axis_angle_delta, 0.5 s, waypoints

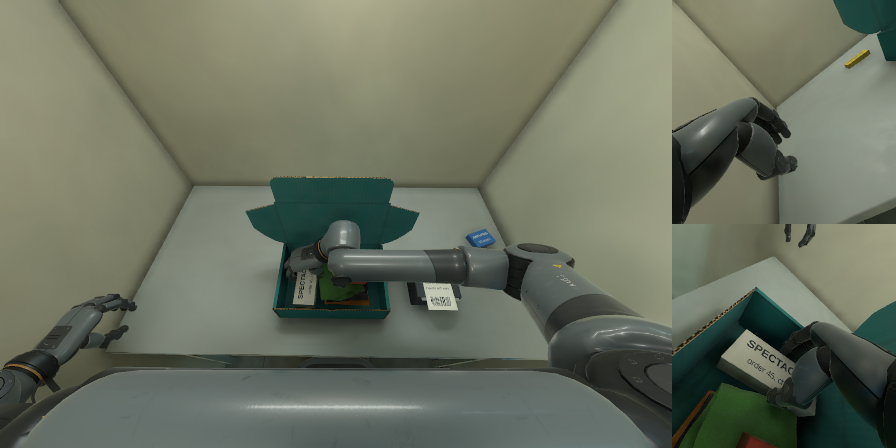R 385 88 53, 3 0 -100, 5 100 0, 53, tips 16 10 124, 27 80 125, 6 80 125, -14 43 56. L 248 498 121, 35 0 -94, -94 0 -35, 29, tips 17 -24 123, 26 -70 124, 6 -70 124, -15 -70 121. Base. Head 0 54. Camera 123 0 678, 58 0 -81, 0 -100 0

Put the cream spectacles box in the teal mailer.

right position: -0.1 0.0 -1.5; gripper: 3.8; thumb: 0.3 3.2 -0.7; index: -0.1 -1.7 -0.3; middle: 0.0 -1.8 -0.5; ring: 0.0 0.0 0.0
left position: 0.0 0.0 0.0; gripper: 3.0; thumb: 0.0 0.0 0.0; index: 0.0 0.0 0.0; middle: 0.0 0.0 0.0; ring: 0.0 0.0 0.0
base: 0.0 0.0 0.0
